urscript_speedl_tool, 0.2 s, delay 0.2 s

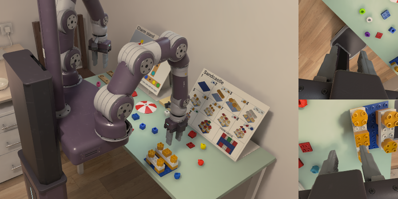R 179 944 1084, -1 100 0, -81 -1 -59, 44. L -182 732 1361, 0 100 1, 95 0 -32, 41. Base. Camera 1057, 4 56 83, 100 -7 0

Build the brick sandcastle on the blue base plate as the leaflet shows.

speedl(in_tool([-0.027, -0.230, 0.056, 0.00, 0.02, 0.07]), a=5) # right
rq_move(135) # right
speedl(in_tool([0.002, 0.002, 0.001, 0.00, 0.00, 0.00]), a=5) # left
rq_move(143) # left
set_base([0.000, 0.000, 0.00])
